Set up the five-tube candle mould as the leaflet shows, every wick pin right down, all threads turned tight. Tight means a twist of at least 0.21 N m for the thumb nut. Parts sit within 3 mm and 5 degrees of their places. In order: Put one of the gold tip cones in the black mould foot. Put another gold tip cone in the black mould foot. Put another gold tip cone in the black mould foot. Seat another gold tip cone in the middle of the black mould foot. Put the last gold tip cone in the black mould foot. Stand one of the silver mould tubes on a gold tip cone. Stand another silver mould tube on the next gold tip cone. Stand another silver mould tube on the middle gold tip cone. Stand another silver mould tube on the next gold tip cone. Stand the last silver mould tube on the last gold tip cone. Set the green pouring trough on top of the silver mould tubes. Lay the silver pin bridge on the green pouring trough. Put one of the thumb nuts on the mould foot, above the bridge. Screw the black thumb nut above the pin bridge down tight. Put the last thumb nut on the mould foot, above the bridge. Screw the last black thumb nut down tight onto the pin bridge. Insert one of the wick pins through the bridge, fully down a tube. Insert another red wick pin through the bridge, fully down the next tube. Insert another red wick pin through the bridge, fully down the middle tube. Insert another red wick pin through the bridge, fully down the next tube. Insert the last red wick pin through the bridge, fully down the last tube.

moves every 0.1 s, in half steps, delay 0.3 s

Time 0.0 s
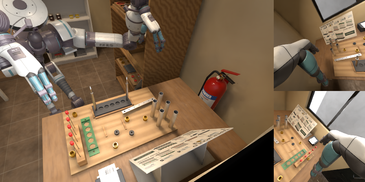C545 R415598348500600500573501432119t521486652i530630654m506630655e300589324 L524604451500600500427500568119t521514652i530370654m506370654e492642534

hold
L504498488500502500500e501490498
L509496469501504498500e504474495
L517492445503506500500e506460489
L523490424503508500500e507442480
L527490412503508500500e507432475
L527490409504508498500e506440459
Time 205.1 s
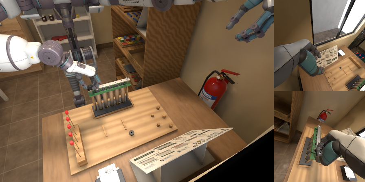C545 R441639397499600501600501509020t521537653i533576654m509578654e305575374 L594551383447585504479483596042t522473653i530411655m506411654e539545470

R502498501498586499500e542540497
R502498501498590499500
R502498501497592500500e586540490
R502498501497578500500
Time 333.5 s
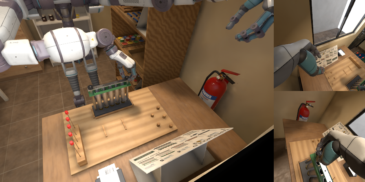C545 R490639419500600501590500456017t519538652i534575654m509578655e366579372 L594551383447585504479483596042t522473653i530411655m506411654e539546470

R498498499498532503500t512536485
R497498498
R497498498499504502500t515536485
hold
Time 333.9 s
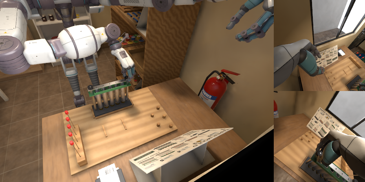C545 R491639419501600501555500417017t515539652i534573654m509579655e379581377 L594551383447585504479483596042t522473653i530411655m506411654e539545470

Rt514533488i497487495m498481491
Rt506515496i498494498m499491497
Rt499500500i499500500m501500500
Rt499499500i500501500m501500500
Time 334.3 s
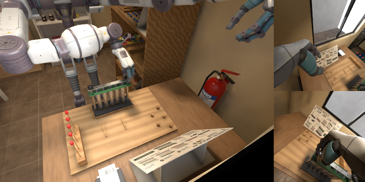C545 R491639419500600500551500414016t515539652i534573654m510579655e382581377 L594551383447585504479483596042t522473653i530411655m506411654e539546470

Rm500501500
Rt501500500i500501500
Rt501499500i500502500m500501500
Rt502495500i499507500m500505499
Rt505493500i499510500m500506499
Rt505495501i499510500m499503500
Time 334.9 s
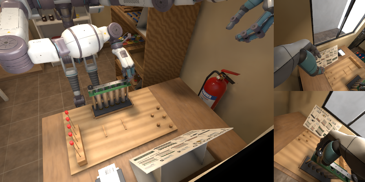C545 R491639419500600500550500413021t514537652i535575654m510581655e382581377 L594551383447585504479483596042t522473653i530411655m506411654e539546470

Rt504498501i500504500m499500500
R500500500500498500500t502501500
R500500500500496500500t502501500i500498500
R500500500500488500500m500499500
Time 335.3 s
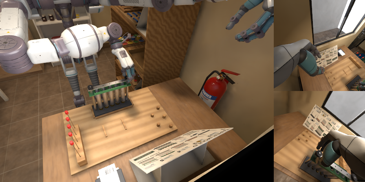C545 R490639419500600500550500413035t519531653i534585654m510586655e382581377 L594551383447585504479483596042t522473653i530411655m506411654e539546470

R500500500500476500500
R498500499500454500500
R498500499500434500500e440474477
R498500499502422501500
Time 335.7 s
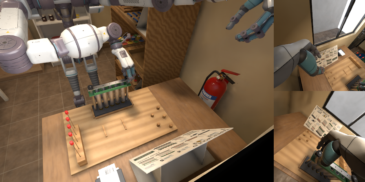C545 R490639419500600500554500416034t521531653i534585654m509585655e381581377 L594551383447585504479483596042t522473653i530411655m506411654e539546470

R498498499502420501500i500501500m500499500
R498500499503432500500t500504500i500497500m500495500e447476484
R500500500502448497500t500507500i500493500m500492500
R501498498502470497500t500510500i500490500m500490500
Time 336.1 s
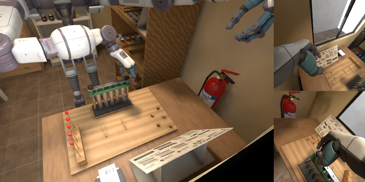C545 R490639419499600499584500446033t521531653i534585654m509585655e370576373 L594551383447585504479483596042t522473653i530411655m506411654e539546470

Rt500505500i500489500m500494499
Rt500503499i499501500m500498499
R500502500502502501500t502518495i498496498m500492496
R500502500502512501500t503529490i498491496m499488494
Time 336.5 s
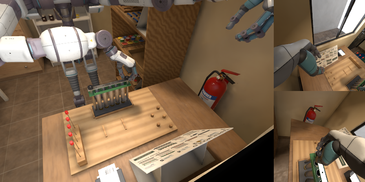C545 R490639419500600499598500481023t521535654i534579654m509578655e363572371 L594551383447585504479483596042t522473653i530411655m506411654e539545470

R500500500500526500500t503527491
R502500501500546500500t503529490i498489496m499486494e525516507
R503500500500566500500t505531488i498487495m499484492
R503498500498578499500t507535486i497486495m499481491e561522519
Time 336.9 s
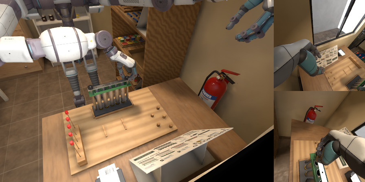C545 R490639419500600500598500479020t521537653i533577654m509577655e363573371 L594551383447585504479483596042t522473653i530411655m506411654e539545470

R501498498498582499500t510535486m498479491
R500498497497570500500i498489496m498478490
R498498496499552502500t513534487i498491497m498477490e553510520
R498498496499532502500
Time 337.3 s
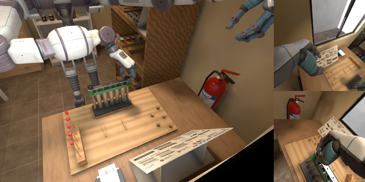C545 R490639419500600501580500440018t516539652i534574653m510580655e371578373 L594551383447585504479483596042t522473653i530411655m506411654e539546470

Rt516533487
hold
hold
Rt512522493i498494498m498484494
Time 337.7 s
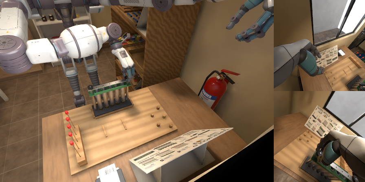C545 R491639419501600501551500414016t513540652i534572653m509580655e381581377 L594551383447585504479483596042t522473653i530411655m506411654e539546470

Rt503505499i500499500m500496499
Rt500499500i500501500m501500500
R495498496m501501500
Rt501500500i499501500
Rt501500500i499501500m499501500
Rt501497500i499503500m499503500
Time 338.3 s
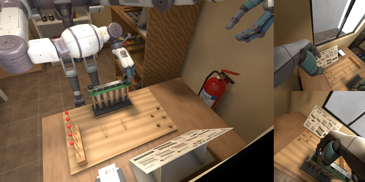C545 R491639419500600500550500414018t512538652i534573653m510581655e382581377 L594551383447585504479483596042t522473653i530411655m506411654e539546470

Rt504493500i499509500m499506499
Rt507493501i499511501m500504499
Rt507496501i499510501m500500499
Ri500503501
R502500501500496500500i500499500
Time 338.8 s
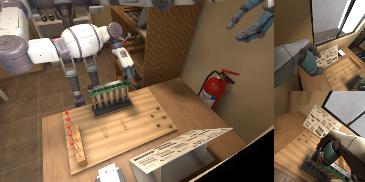C545 R490639419500600500550500413026t514535652i534579654m509585655e382581377 L594551383447585504479483596042t522473653i530411655m506411654e539546470

R502500501500492500500t501501500
R500500500500482500500
R500500500500466500500
R498500499500444500500e449478478
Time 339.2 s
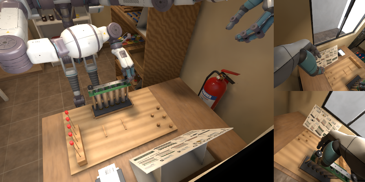C545 R490639419500600500551500414035t520531653i533586655m509585654e381581377 L594551383447585504479483596042t522473653i530411655m506411654e539546470

R498500499500426500500
R498500499502420501500
R498500499503424500500t501501500i500499500m500498500e441474482
R498498499501440498500t501504500i500495500m500494500
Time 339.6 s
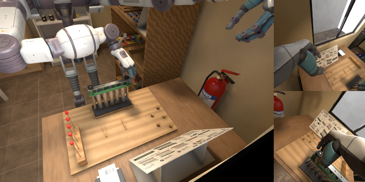C545 R490639419500600499570500429033t521531653i533585654m509585654e375578375 L594551383447585504479483596042t522473653i530411655m506411654e539546470

R501498498501458498500t501508500i500492500m500491500
R502500501t500510500i500490500m500489500
Rt500500501i500490500m500495500
R500500500503502500500t500502499i500500499m500499499
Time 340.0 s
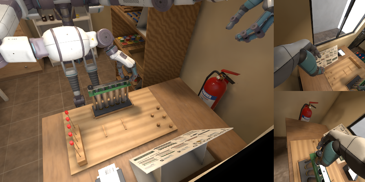C545 R490639419499600498596500473030t521532653i533584654m509583654e364572371 L594551383447585504479483596042t522473653i530411655m506411654e539545470

R500502500503506500500t502517494i499495497m499493495
R499502502501518498500t503532488i498489495m499486493
R499500502500534500500t504533488i498486495m499485493
R502498501500556500500t506535487i497484495m499483493e536514510
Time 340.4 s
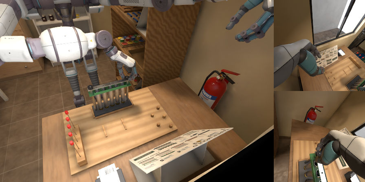C545 R490639419500600500598500481022t521534654i534576655m509577655e363572371 L594551383447585504479483596042t522473653i530411655m506411654e539546470

R503498500500574500500t507534487m498482492
R501498498498580499500t510535487
R500498497497576500500t513535486i498487495m498480491e571520526
R497498498499562502500
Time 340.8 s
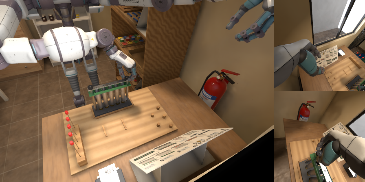C545 R490639419500600501591500459019t517538652i534576654m510578654e366575372 L594551383447585504479483596042t522473653i530411655m506411654e539546470

R497498498499544502500i498491496m499478490
R497498498499522502500
R498498496498508503500t516533488i497490496m499478490
hold
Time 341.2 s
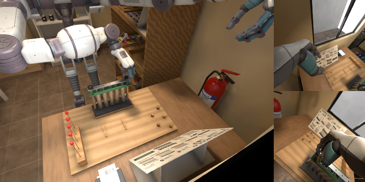C545 R491639419501600501558500419016t515539652i534572653m508579655e378581376 L594551383447585503479483596042t522473653i530411655m506411654e539545470

Rt518533487
Rt512522493i498493497m500485494
R496498495500502500500t503505499i499498500m500496499
Rt500499500i500501500m501500500
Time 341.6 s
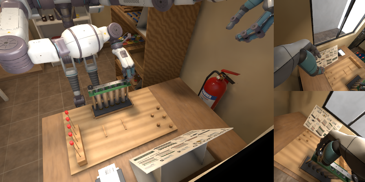C545 R491639419500600500551500414015t514540651i534572653m507579655e382582378 L594551383447585504479483596042t522473653i530411655m506411654e539545470

Rm500501500
Rt501500500
Rt501500500i500501500m500501500
Rt500497500i499503500m500504500
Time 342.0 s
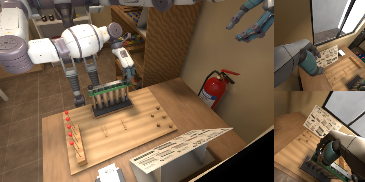C545 R491639419500600500550500414019t513538652i535573653m508580655e382582378 L594551383447585504479483596042t522473653i530411655m506411654e539545470

Rt504493500i500508500m500506499
Rt506493501i499510501m501504500
Rt506496501i499510501m501501500
Rt504500501i499504501m501499500
R502500501500496500500i499500500
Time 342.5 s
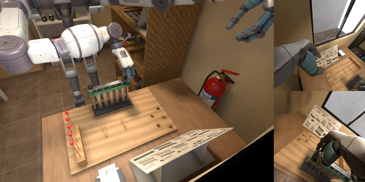C545 R490639419500600500550500413026t514534652i534578653m508584655e382582378 L594551383447585504479483596042t522473653i530411655m506411654e539545470

R502500501500492500500i500498500
R500500500500482500500t501500500
R498500499500466500500e469482484
R498500499500444500500
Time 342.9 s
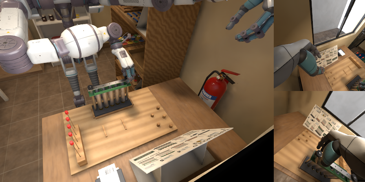C545 R490639419500600500550500414034t520531653i533586655m509585655e381581377 L594551383447585504479483596042t522473653i530411655m506411654e539545470

R498500499500426500500
R498498499502420501500e431472478
R498498499503424500500t500502500i500498500m500497500
R500498500501440498500t500505500i500495500m500493500
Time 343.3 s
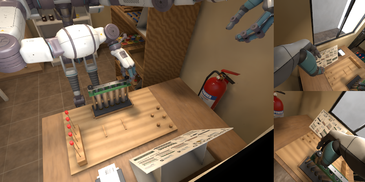C545 R490639419500600499570500429033t521531653i534585654m509585655e375578375 L594551383447585504479483596042t522473653i530411655m506411654e539546470

R500502500501458498500t500509500i500492500m500491500e472484491
Rt500511500i500490500
R501498498503496500500t500498500i500495500m500499499
Rt500504499i500500499m500497499
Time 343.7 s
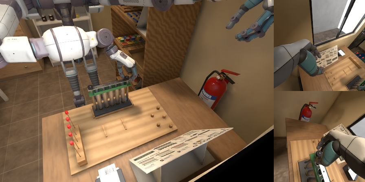C545 R490639419499600499596500473029t521533653i534583654m509582655e364573371 L594551383447585504479483596042t522473653i530411655m506411654e539545470

R500500500503506500500t502519494i498494497m499490496
R500500500501518498500t503530490i498489496m499486494
R500500500500534500500i498488496
R500498500500556500500t505530489i498487496m499485493e536518510
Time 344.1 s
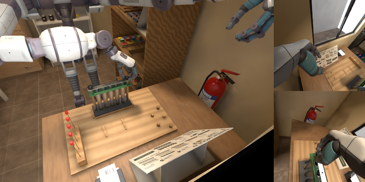C545 R490639419500600499598500482023t521534654i534577655m509578655e363572371 L594551383447585504479483596042t522473653i530411655m506411654e539545470

R501498498500574500500t507533487i497486495m499483492
R501498498498580499500t510536486i497485495m499480491e566522523
R501498498497576500500t512537486
R500498497499562502500t515536486m498477490
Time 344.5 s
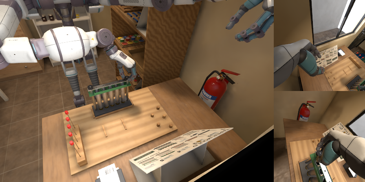C545 R490639419500600501591500459019t517538653i534576654m509578655e366575372 L594551383447585504479483596042t522473653i530411655m506411654e539545470

R495498496499544502500i498490496e545510517
R494498495499522502500
R494498495499508502500t516536486m498475489
R495498496
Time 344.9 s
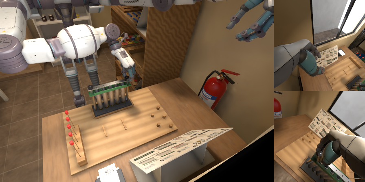C545 R491639419501600501559500419016t514539652i533571653m510580656e379581376 L595551383447585504479483596042t522473653i530411655m506411654e539545470

R495498496499502502500
hold
Rt511523492i498492497m500484493
Rt502505499i499498500m500496499
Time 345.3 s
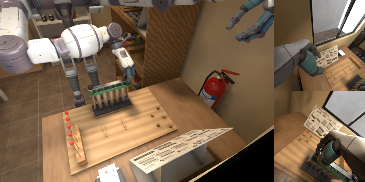C545 R491639419501600500551500414015t515540652i534572653m508579655e381581377 L594551383447585504479483596042t522473653i530411655m506411654e539546470

Rt500499500i500501500m500501500
hold
Rt501500500m500501500
Rt501500500i499500500
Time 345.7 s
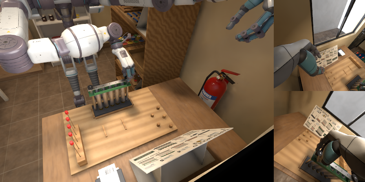C545 R491639419500600500551500414017t515539652i535573654m508580656e382581377 L594551383447585504479483596042t522473653i530411655m506411654e539546470

Rt500497500i499503500m500503500
Rt503493500i500509500m500506499
Rt505493500i499511500m501504499
Rt505496500i499511500
Ri499504501
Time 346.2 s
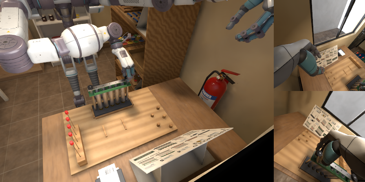C545 R490639419500600500550500413022t515536653i535576654m508582656e382581377 L594551383447585504479483596042t522473653i530411655m506411654e539546470

Rt502501501i500499501
hold
hold
hold
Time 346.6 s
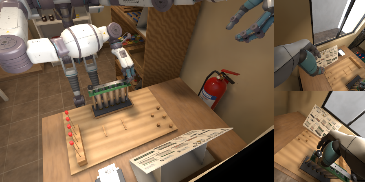C545 R490639419500600500550500413036t520530653i534588654m509586655e381581377 L594551383447585504479483596042t522473653i530411655m506411654e539546470

hold
R500486500 L484512491496504502500
R500474497t500503500i500497500m500497500 L467528480492508507500
R488474486500494500500t500501500i500498500m500498500 L453550469489510511500
R476480469500486500500t501510498i499494499m500495499 L442558463485512513500
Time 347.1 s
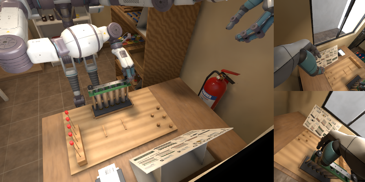C545 R490639419500600500550500413034t521531654i534585655m509586655e382581377 L594551383447585504479483596042t522473653i530411655m506411654e539546470

R457482447500478500500t500502500i500498500m500498500e418474470 L435566460485514516500
R441480432502470501500t500505499i500497499m500497499e390468466 L431566462487514517500
R433478423502466501500t501513496i499493498m500493497e370470469 L433566466487514517500
R431482422503464500500t500499500i500500501m500499500e364476477 L436568471487514517500
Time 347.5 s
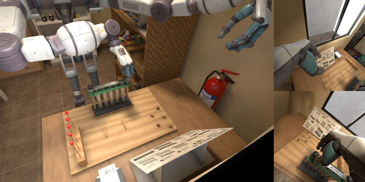C545 R488634416500600500554500416028t522534653i534582655m509583655e377578375 L585560377442582501486489598042t522473653i530411655m506411654e539562469

R434482422501464498500i500502501e365476485 L439570474488512519500
R435484420501464498500e372478493 L444574477490512520500
R437486424503464500500e382478500 L446574479491512521500e476564495
R442488425503464500500 L446574481493512520500
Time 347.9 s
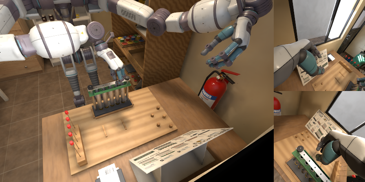C545 R475630401500600500572500431012t522544651i533576654m509577653e352572369 L570573370434575499497499600042t522473653i530411655m506411654e536580467

R448486427500464500500 L447570484494512518500
R451490432502464501500 L447572487495510519500
R453494436503464500500 L450574489495510519500
R450500437501466498500 L452574491497510518500
